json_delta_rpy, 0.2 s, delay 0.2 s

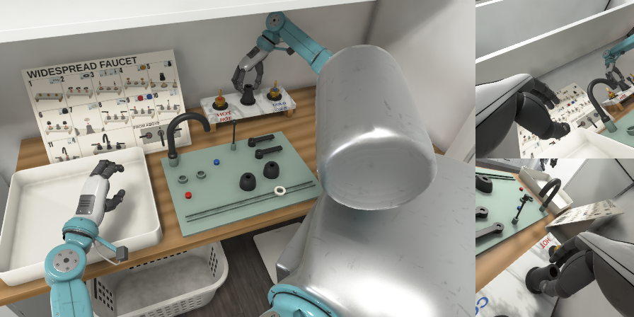R 599 -455 121, 0 1 -100, 49 87 1, 38, tips 15 20 124, 21 74 126, 4 74 126. L 588 109 148, 36 -78 -52, -37 39 -84, 40, tips 15 -19 124, 21 -75 125, 4 -74 125. Base. Camera 81 375 709, 40 -60 -69, -82 -57 2

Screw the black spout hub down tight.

{"right": {"position": {"x": 0.1, "y": -0.6, "z": 0.0}, "rotation": {"roll": -0.1, "pitch": 0.1, "yaw": 0.1}, "grip": 0.41}}
